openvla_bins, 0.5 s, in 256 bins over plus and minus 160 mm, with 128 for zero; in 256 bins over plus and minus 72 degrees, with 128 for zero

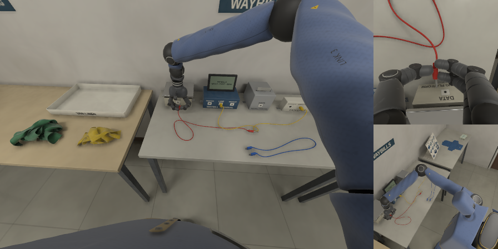R -49 -104 867, 1 67 74, -98 -15 15, 4, tips 0 -16 157, 15 6 160, -15 14 160. Base. Camera 637, 0 -68 -73

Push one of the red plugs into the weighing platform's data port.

111 121 160 128 122 122 0 128 128 128 128 128 128 128 128 128 128 128 128
